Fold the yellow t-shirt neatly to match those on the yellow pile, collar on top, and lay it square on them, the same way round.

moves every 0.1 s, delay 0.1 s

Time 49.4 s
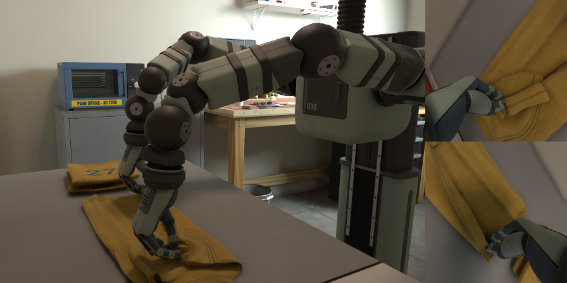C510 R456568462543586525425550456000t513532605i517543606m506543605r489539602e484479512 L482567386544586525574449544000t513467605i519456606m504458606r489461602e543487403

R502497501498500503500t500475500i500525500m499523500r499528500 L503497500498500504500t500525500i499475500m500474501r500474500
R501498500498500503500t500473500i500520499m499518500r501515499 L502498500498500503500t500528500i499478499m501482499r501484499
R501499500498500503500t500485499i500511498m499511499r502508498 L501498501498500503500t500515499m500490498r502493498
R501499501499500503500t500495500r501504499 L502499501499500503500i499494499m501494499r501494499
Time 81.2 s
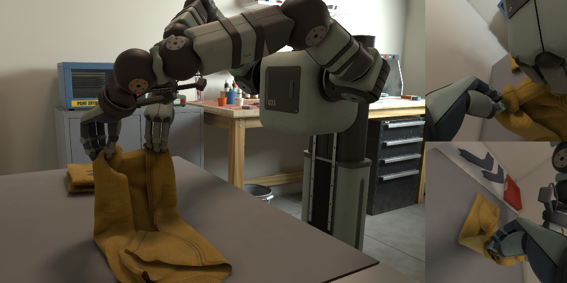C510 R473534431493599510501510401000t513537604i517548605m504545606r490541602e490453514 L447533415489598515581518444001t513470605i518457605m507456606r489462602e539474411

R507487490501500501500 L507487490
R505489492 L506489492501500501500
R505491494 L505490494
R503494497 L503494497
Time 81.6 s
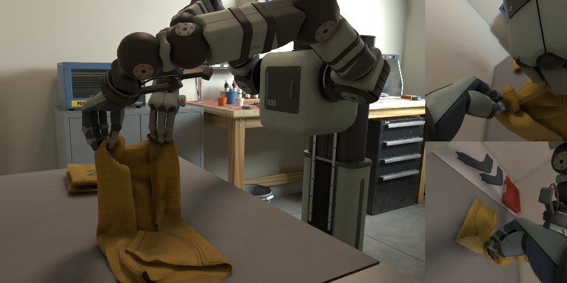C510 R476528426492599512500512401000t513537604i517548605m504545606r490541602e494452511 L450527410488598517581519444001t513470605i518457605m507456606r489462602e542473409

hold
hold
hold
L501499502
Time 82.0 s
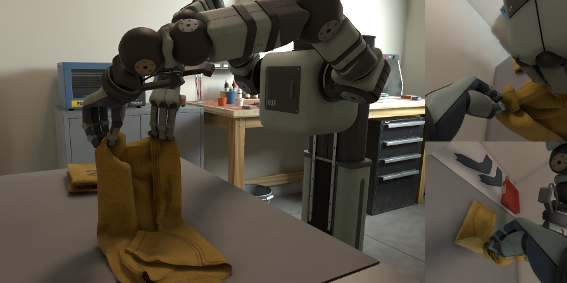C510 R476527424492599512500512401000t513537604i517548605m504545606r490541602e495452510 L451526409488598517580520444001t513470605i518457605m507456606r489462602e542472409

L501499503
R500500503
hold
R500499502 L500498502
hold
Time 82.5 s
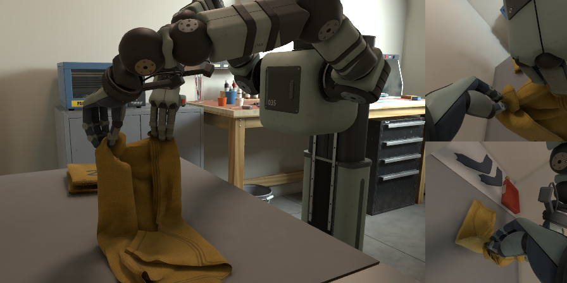C510 R476527425492599512500512401000t513537604i517548605m504545606r490541602e494452510 L451526409488598517580520444001t513470605i518457605m507456606r489462602e542472409

hold
hold
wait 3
R500499503 L500499503 B500501500
R499499504 L500499504 B500502500
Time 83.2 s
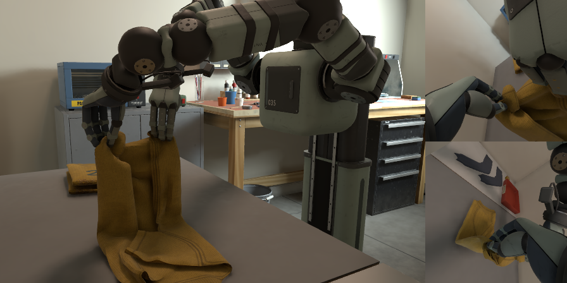C510 R476527425492599512500512401000t513537604i517548605m504545606r490541602e494452510 L451526410488598517580520444001t513470605i518457605m507456606r489462602e542472409

R499499504 L499500505 B500503500
R499499505 L499499505 B500505500
R498499507 L498499506 B500506500
R497499507 L498499507 B500507500
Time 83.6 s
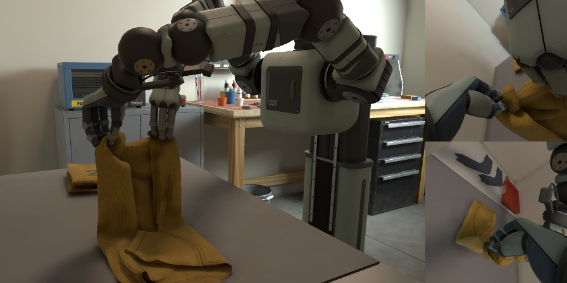C510 R476527425492599512501512401000t513537604i517548605m504545606r490541602e495452510 L451526410488598517580519444001t513470605i518457605m507456606r489462602e543472408

R496499508 L497499508 B500508500
R496499509 L496499509 B500509500
R496499510 L496499510 B500509500
R495499511 L496499511 B500510500
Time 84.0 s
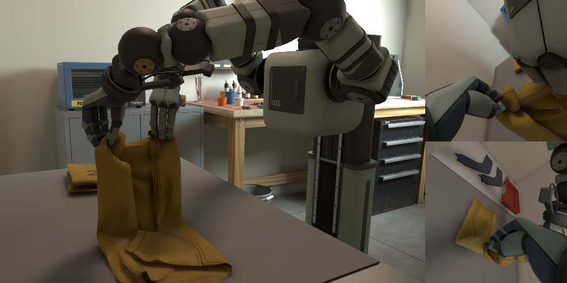C510 R476527425492599511501512401000t513537604i517548605m504545606r490541602e495450510 L450526410488598517580519444001t513470605i518457605m507456606r489462602e543472407

R495500512 L495499512 B500511500
R495500512 L495499512 B500513500
R494499512 L495499512 B500513500
R494499513 L495499513 B501514500
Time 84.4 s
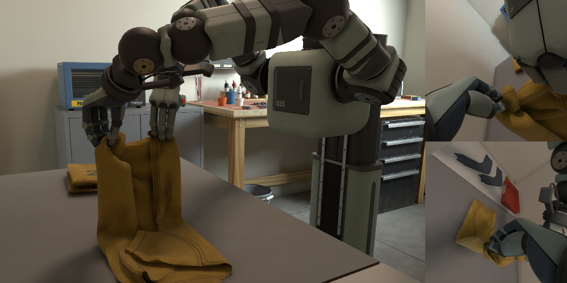C510 R476527425492599511500511401000t513537604i517548605m504545606r490541602e496449509 L451526410488598517581519444001t513470605i518457605m507456606r489462602e544472404

R493499514e492500510 L494499515 B501515500
R493499514e492501509 L493500515 B500515500
R493500514 L493500514 B500515500
R493499515 L494498515 B500515500
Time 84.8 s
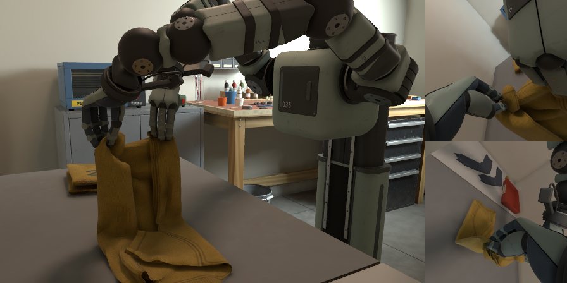C510 R476527425492599511500512401000t513537604i517548605m504545606r490541602e497448508 L450526410488598517580519444001t513470605i518457605m507456606r489462602e544471401

R493499516 L493498516 B500516500
R493499516 L493499515 B500517500
R493499515 L493499515 B500517500
R493500514 L493500515 B500517500
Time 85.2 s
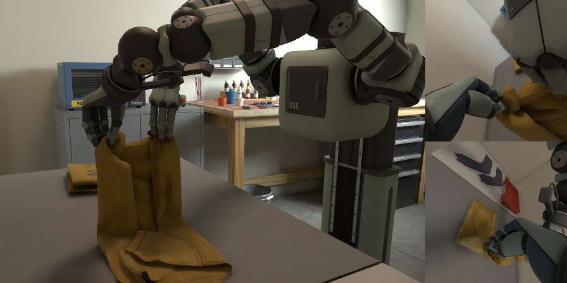C510 R476527425492599511500511401000t513537604i517548605m504545606r490541602e499446507 L450526410488598517580519444001t513470605i518457605m507456606r489462602e545472398

R493499515 L493500515 B500516501
R493499516 L493499516 B500516500
R492499516 L493499516 B500516500
R492499515 L494499516 B500517500
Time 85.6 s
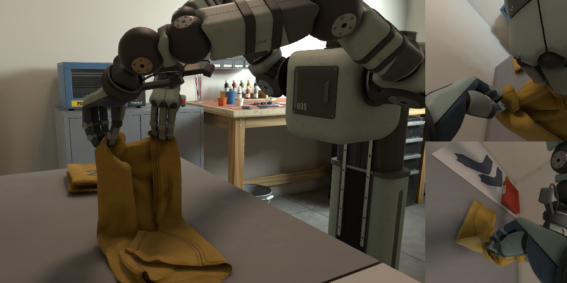C510 R476527425492599511500512401000t513537604i517548605m504545606r490541602e501445506 L450526410488598517580519444001t513470605i518457605m507456606r489462602e545472395

R494499514 L494499514 B501516500
R494499513 L494499513 B501515500
R493500513 L494500513 B500515500
R493500514 L494499514 B500515500
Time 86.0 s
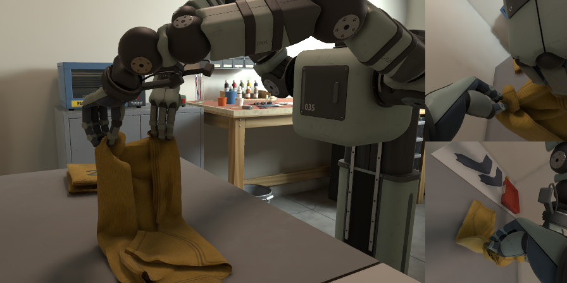C510 R476527425492599511500512401000t513537604i517548605m504545606r490541602e503445504 L450526410488598517581519444001t513470605i518457605m507456606r489462602e546473393

R495499513 L495498513 B500514500
R495499512 L495499512 B500513500
R495500511 L495500511 B500512500
R495499511 L496500511 B500512500
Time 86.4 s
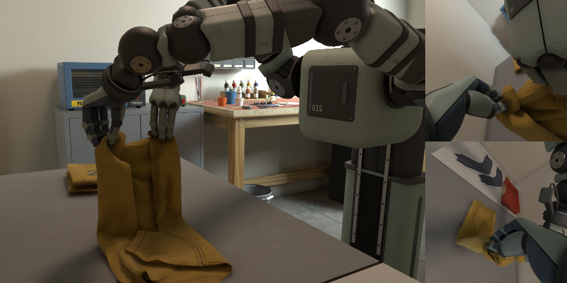C510 R476527425492599511500512401000t513537604i517548605m504545606r490541602e505444503 L450526410488598517581519444001t513470605i518457605m507456606r489462602e546475391

R496499510 L497499510 B500511500
R497499508 L497499509 B500510500
R497499508 L497499508 B500509500
R497500507 L498499508 B500508500
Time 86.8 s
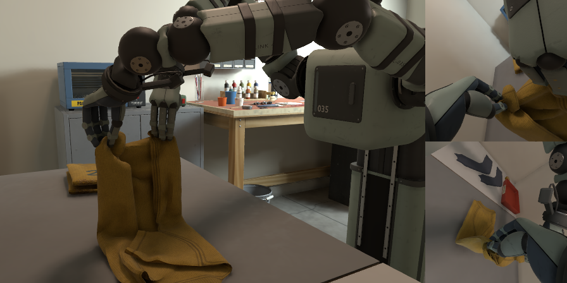C510 R476527425492599512500512401000t513537604i517548604m504545606r490541602e507444502 L450526410488598517581519444001t513470605i518457605m507456606r489462602e547476390

R498500506 L499499507 B500507500
R498499505 L499499505 B500505500
R499499504 L499500504 B500504500
R499499504 L500500503 B500503500
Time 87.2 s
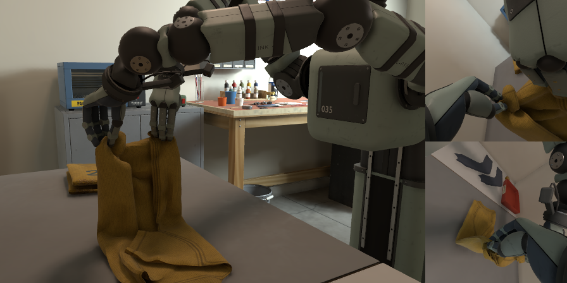C510 R476527425492599512500512401000t513537604i517548604m504545606r490541602e508444501 L450526410488598517581519444001t513470605i518457605m507456606r489462602e547477390

L501499502 B500503500
R501499501
hold
hold
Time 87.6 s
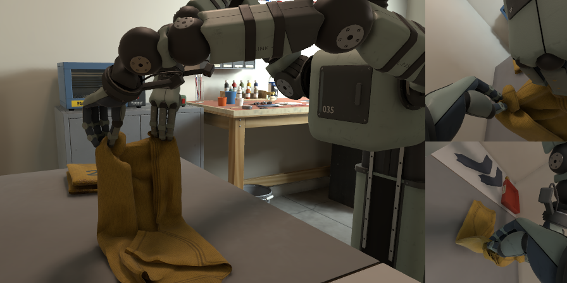C510 R476527425492599512500512401000t513537604i517548604m504545606r490541602e509444501 L451526410488598517581519444001t513470605i518457605m507456606r489462602e547477389

hold
hold
hold
hold
R504501495 L505501495
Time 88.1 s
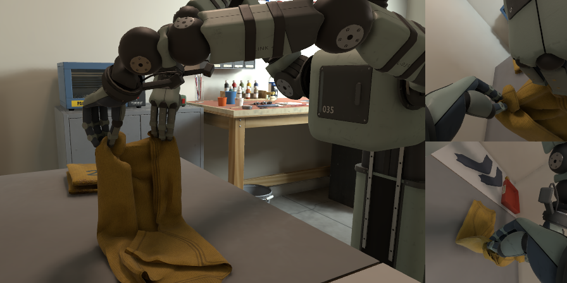C510 R476527425492599512500512401000t513537604i517548604m504545606r490541602e509444501 L450526410488598517581519444001t513470605i518457605m507456606r489462602e547477389

R507503489501500501500 L508503490501500501500
R509505485502500502500 L510505485502500501500
R511506484502500502500 L511506483502500501500
R511508482502500501500 L511508483503500502500
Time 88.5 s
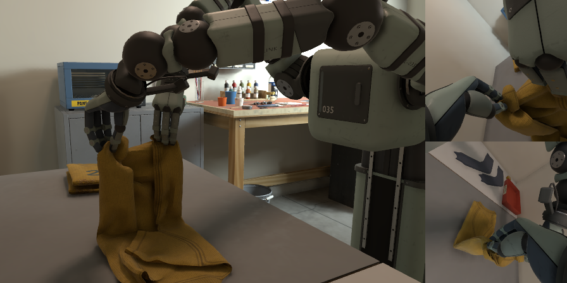C510 R479529420490599513500513401000t513537604i517548604m504545606r490541602e510444497 L453528405487597519580521444001t513470605i518457605m507455606r489462602e549477385

R511509482503500501500 L511509482
R511510481503500502500 L512511481503501501500
R512511480502500502500 L513512480503500502500
R512513480502500502500 L513513480503500502500
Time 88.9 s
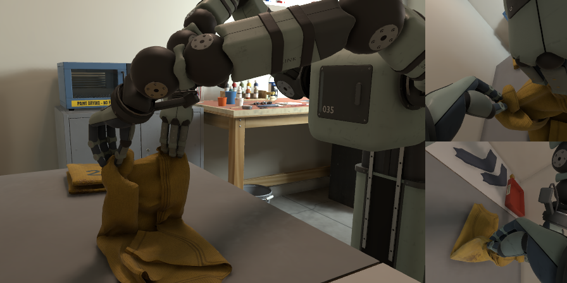C510 R483533412488598517500517402000t513537604i517548604m504545606r490541602e511446487 L458533397485596523580525445001t513469605i518457605m507455606r489462602e553478378

R512514480503500502500 L512514481503500501500
R511515481503500502500 L512516481503500501500
R511516482503500502500 L512516481503500502500
R511517483503500502500 L512517483503500502500
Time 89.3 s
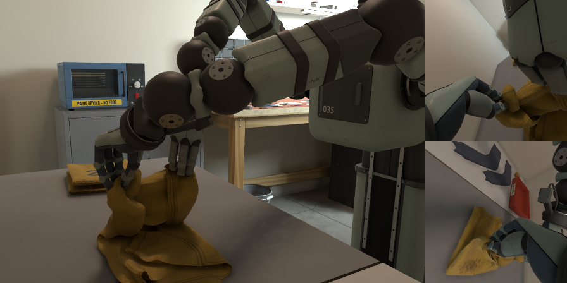C510 R488540403485597522499522402000t513537604i517548605m504545606r490541602e514449476 L463539388483595527579530446001t513469605i518457605m507455606r489462602e557482371

R511517484503500502500 L511517484502500502500
R510517485502500502500 L509517486502500502500
R508517487502500502500 L508517487503500501500
R507516489502500501500 L508516489502500501500
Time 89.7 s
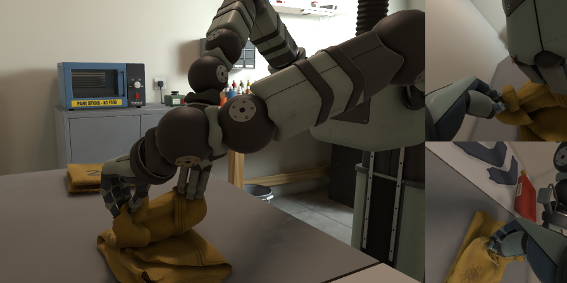C510 R492548396483595526499526403000t513537604i517548605m504545606r490541602e517455466 L467547380480593531578534448001t513469605i518457605m507455606r489462602e560488366

R506515491502500501500 L507514490502500501500
R505513492 L506513492502500501500
R505511494501500501500 L505510494501500501500
R503506498 L503505498
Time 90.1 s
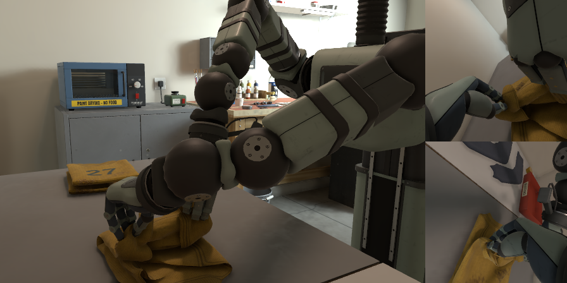C510 R495554391481594528498529404000t513537604i517548605m504545606r490541602e519461459 L469554376479592534578537449001t513469605i518457605m507455606r489462602e561495363

L502501501
R500499502
hold
hold
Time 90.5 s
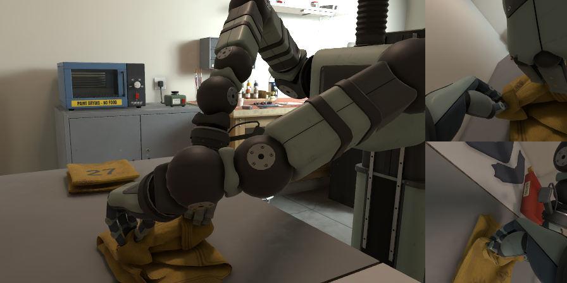C510 R495555390481594529498529404000t513537604i517548605m504545606r490541602e519462457 L470555375479592534577537449001t513469605i518457605m507455606r489462602e562497363

hold
Re492506502
R501499501e485510505
Re482514506
Re481516506
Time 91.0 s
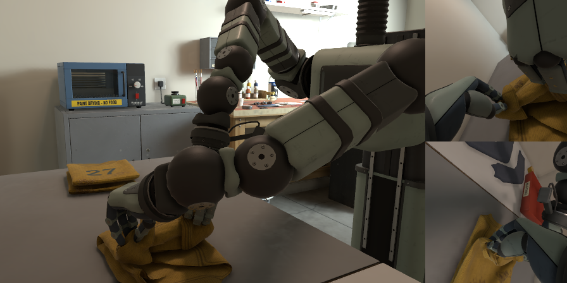C510 R495555390481594529498529404000t513537604i517548605m504545606r490541602e516464459 L470555375479592534577537449001t513469605i518457605m507455606r489462602e562497363

Re482518506
R501499501500499500500e483519505
Re485520504
Re487521503
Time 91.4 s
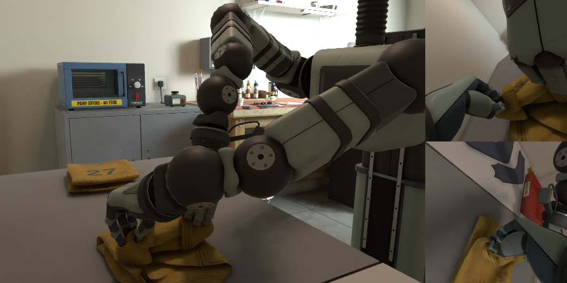C510 R495556390481594529499529404000t513537604i517548605m504545606r490541602e508470462 L470555375479592534578537449001t513469605i518457605m507455606r489462602e562497363

R500499501e489522502
R502501499e496515497 L502501499501500501500
R503503496501500501500e504509491 L503503496
R506505493 L505506494501500501500
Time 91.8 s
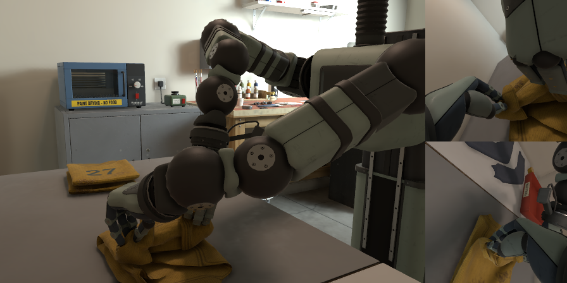C510 R495556390481594529499529404000t513537604i517548605m504545606r490541602e504478463 L470555375478591534577538449001t513469605i518457605m507455606r489462602e562498363

R506507492501500501500 L506507493501500501500
R506508492501500501500 L506508492501500501500
R506508491501500501500 L506507492501500501500
R506508491501500501500 L506507493501500501500
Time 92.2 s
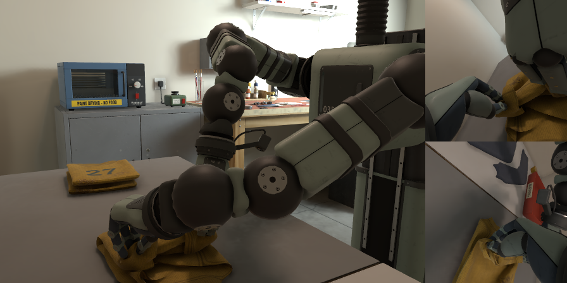C510 R497559386480593531498531405000t513537604i517548605m504545606r490541602e507481458 L472559371477590536577540450001t513469605i518457605m507455606r489462602e563502362

R506507492501500501500 L505507493501500501500
R505506494501500501500 L505507494
R504505496 L504505496501500501500
L503502499
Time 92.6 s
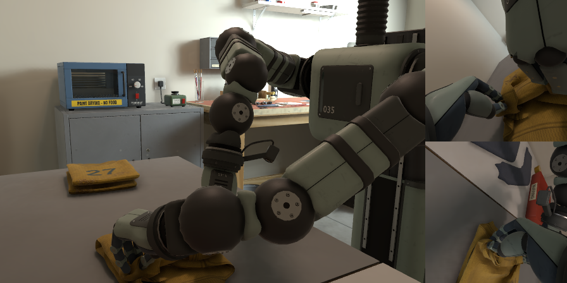C510 R500562382478592533498533406000t513537604i517548605m504545606r490541602e512484452 L473562367476589538576541450001t513469605i518457605m507455606r489462602e564507361

R501500501500500500500
hold
hold
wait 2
R500499501499500499500t503523487i500488495m500491495r500502500 L501499502499500499500t503473487i498514493m497510495r500497500
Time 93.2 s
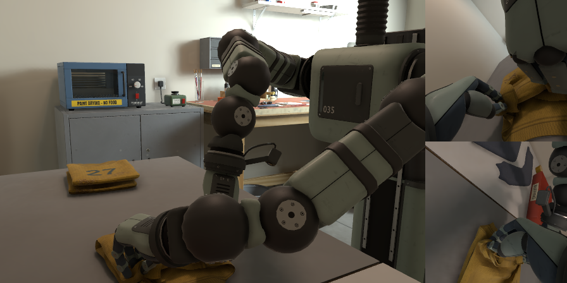C510 R500563381478592533498533406000t513537604i517548605m504545606r490541602e513484451 L474563367475589538576542451001t513469605i518457605m507455606r489462602e564509361

Rt501505496i501500499m500504498r499510501 L501498502498500498500t501491496i500499499m497498499r499488502
R501499502498500499500t499482501i501515501m500518500r499525502 L501498502498500499500t499513500i499485501m497485500r499473502
R501498502497500499500t499473501i500519501m500522500r500525500 L502498502498500499500t499521501i500476501m498479500r500476501
R501498502498500499500t499472501i500518500m500518499 L502498501497500499500t500523500i499478499m498482499r501486499
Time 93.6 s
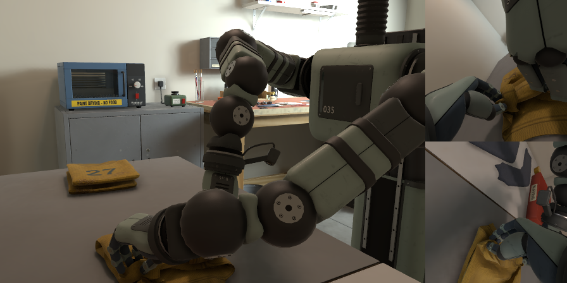C510 R500563381480593531498531405013t513530604i518556605m503556606r489557604e512484452 L474563366477590536577540450013t513473604i518449606m504446606r488444604e564507361

R501498502498500499500t500485500i500509500m500508499r501507498 L501498501497500499500t500512500i499487499m499489499r501493498
R501498501498500498500t500495500i500503500 L501498502498500498500i499496499m500496499r501496498
R500498502498500498500 L501497502498500498500
R500498502498500499500t500501500 L502498502498500499500r500498500
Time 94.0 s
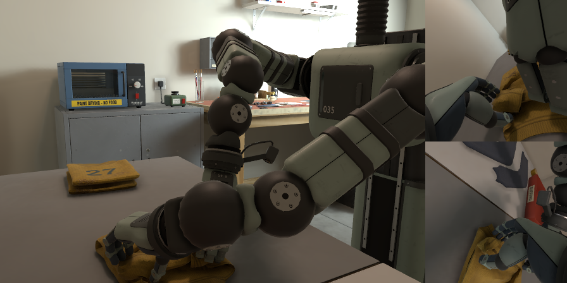C510 R500563381482594528499528404046t513510604i518569605m503568605r490568602e510484454 L474563366479592533578536448046t512490605i518432605m503432605r490433602e564505361

R501498502497500499500 L502498502498500499500t500499500
L501497502498500499500
R501498502498501499500 L501497502497500499500
R500497502497501498500 L501497502497500498500
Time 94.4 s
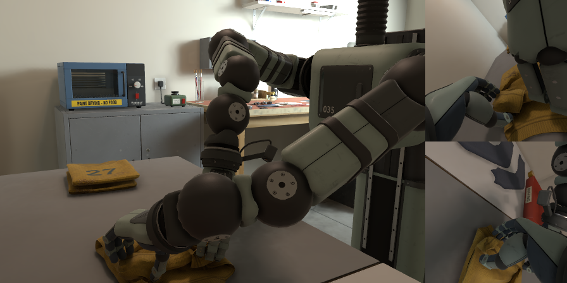C510 R501562381483595525499525403045t513511604i518569605m503568605r490569602e508484456 L474562366481593530578533447045t512489605i518432605m504432605r490431602e563502361

R500497502497500498500 L501496502497500498500
R501496502496500498500 L501495503496500498500
R501494502495500497500 L500493503495500497500
R501492503495500497500 L500492502495500497500
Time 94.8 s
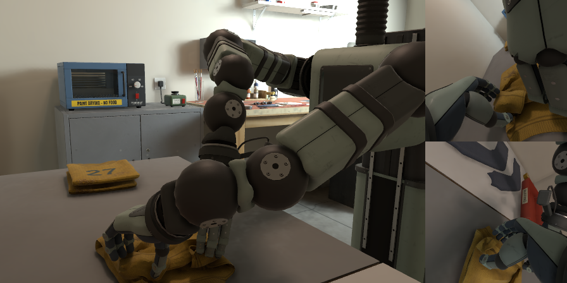C510 R501561381486597521499521402045t513511604i518569605m503568605r490569602e505484459 L474561366483595526579529446045t512489605i518432605m504432605r489431602e563498362

R500491503495500497500 L501492503495500497500
R500491503495500497500 L501491503495500497500
R500491505495500498500 L499490504495500498500
R498491507495500498500 L498489506495500498500
